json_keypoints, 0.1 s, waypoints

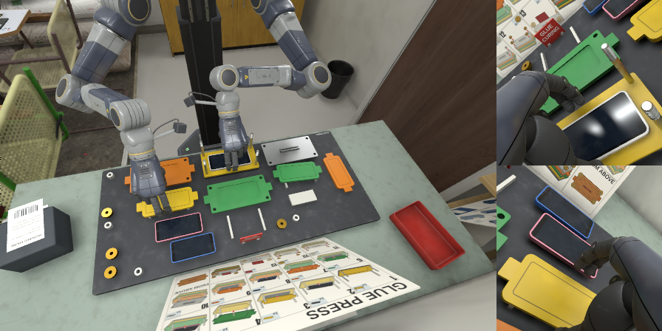R 559 -209 59, 2 1 -100, 100 0 2, 73, tips 15 3 124, 24 90 125, 6 91 125, -10 40 66, -21 40 59. L 462 -5 52, 1 0 -100, -100 1 -1, 67, tips 15 -5 124, 24 -88 125, 6 -88 125, -10 -40 65, -22 -39 59. Base. Camera 870 -79 654, -51 18 -84, 25 97 5
{"right": {"points": [556.6, -209.9, 178.6, 512.8, -208.6, 57.7, 605.4, -208.8, 59.5], "thumb": [15.1, 3.2, 124.4], "index": [23.6, 90.4, 125.3], "middle": [6.3, 91.1, 125.4], "ring": [-9.9, 39.7, 66.1], "little": [-21.1, 39.5, 59.5]}, "left": {"points": [460.5, -5.4, 171.6, 418.7, -4.6, 51.0, 506.0, -5.7, 52.3], "thumb": [14.9, -5.4, 124.1], "index": [23.8, -87.8, 125.2], "middle": [6.2, -87.6, 125.3], "ring": [-10.1, -40.3, 65.2], "little": [-21.6, -39.2, 59.3]}, "base": [0.0, 0.0, 0.000]}

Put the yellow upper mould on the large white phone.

{"right": {"points": [557.1, -209.0, 165.5, 513.3, -207.7, 44.6, 605.9, -208.0, 46.5], "thumb": [15.1, 2.7, 124.4], "middle": [6.2, 91.2, 125.3], "ring": [-9.8, 40.3, 66.2], "little": [-20.8, 39.5, 59.5]}, "left": {"points": [460.0, -6.1, 171.6, 418.9, -5.0, 50.8, 506.0, -5.3, 52.5], "thumb": [14.9, -5.6, 124.1], "index": [23.6, -88.2, 125.1], "middle": [6.2, -86.8, 125.0], "ring": [-10.1, -40.4, 65.0], "little": [-21.0, -39.1, 59.1]}, "base": [-0.3, 0.1, 0.000]}
